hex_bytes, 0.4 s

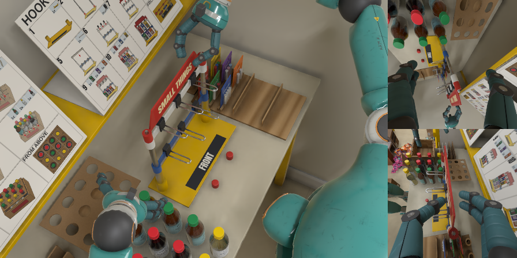R -61 837 732, -50 68 -54, -81 -14 57, 25, tips 0 -22 145, 12 20 147, -12 21 147. L -194 904 401, -6 76 64, -87 -35 34, 126, tips 0 75 145, 12 -74 147, -12 -74 147. Base. Camera 1208, -5 85 53, 100 6 0

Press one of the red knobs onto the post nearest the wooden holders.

89B6C46088736E776EBD9800800800800800800800800800800800800800800800000800800800800800800800800800800800800
